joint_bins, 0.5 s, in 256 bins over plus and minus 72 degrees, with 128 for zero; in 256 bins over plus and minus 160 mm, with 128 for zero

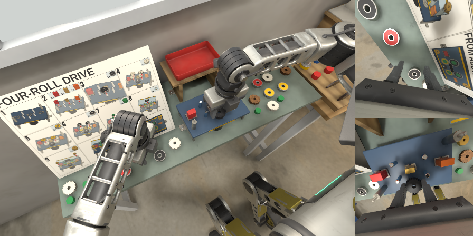R joints 100 11 -87 91 -80 95 -94, 409 20 97, 0 0 -100, -10 -100 0, 38. L joints 98 61 -95 107 94 -91 88, 427 283 45, 1 0 -100, 67 -74 0, 52. Torso joints 322. Camera 211 267 624, 42 -20 -89, -51 -86 -4

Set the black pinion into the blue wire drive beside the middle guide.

125 128 125 130 125 125 129 66 128 128 128 128 128 128 128 121 128
